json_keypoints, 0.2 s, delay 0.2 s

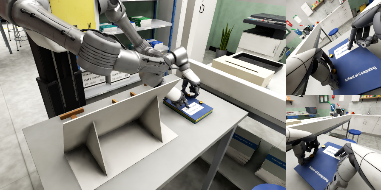R 567 207 37, -1 53 -85, 100 -3 -4, 73, tips 9 -10 132, 17 111 135, 7 47 81, -11 43 72. L 593 311 29, 3 -1 -100, -99 14 -4, 11, tips 17 -31 122, 18 -70 123, 7 -47 80, -11 -44 71. Base. Camera 832 -529 565, -46 70 -55, 82 57 4
{"right": {"points": [568.2, 143.6, 139.0, 520.1, 208.8, 38.9, 613.1, 205.7, 35.5], "thumb": [8.8, -10.0, 132.4], "index": [16.8, 111.4, 134.6], "middle": [6.5, 47.2, 80.6], "ring": [-10.9, 43.4, 71.5]}, "left": {"points": [588.5, 312.0, 148.8, 577.6, 313.2, 28.3, 607.8, 308.9, 29.4], "thumb": [16.5, -31.4, 122.1], "index": [17.9, -69.6, 123.4], "middle": [7.2, -46.8, 79.7], "ring": [-10.8, -43.7, 71.0]}, "base": [0.0, 0.0, 0.000]}

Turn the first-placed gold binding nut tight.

{"right": {"points": [565.5, 144.1, 127.1, 524.5, 208.3, 26.4, 602.9, 206.6, 24.0], "thumb": [9.4, -6.0, 133.7], "index": [15.5, 98.3, 137.7], "middle": [6.3, 46.9, 81.1], "ring": [-10.3, 43.1, 71.3]}, "left": {"points": [590.7, 312.8, 147.3, 583.4, 316.5, 27.0, 604.6, 303.9, 27.8], "thumb": [16.7, -34.0, 122.7], "index": [19.2, -62.7, 124.0], "middle": [7.1, -46.8, 79.9], "ring": [-10.8, -43.7, 71.1]}}
